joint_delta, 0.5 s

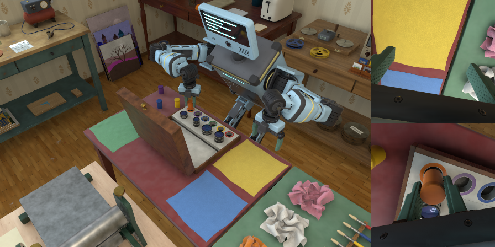R joints 138 33 -87 119 103 -93 56, 423 -102 76, 1 1 -100, -52 86 0, 31. L joints 153 66 -88 95 104 -115 30, 481 419 203, 1 0 -100, 5 100 0, 110. Torso joints 261. Base. Camera 1316 864 1126, -49 -56 -67, -72 69 -4

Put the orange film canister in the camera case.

R488501492506484508503495 B500500500
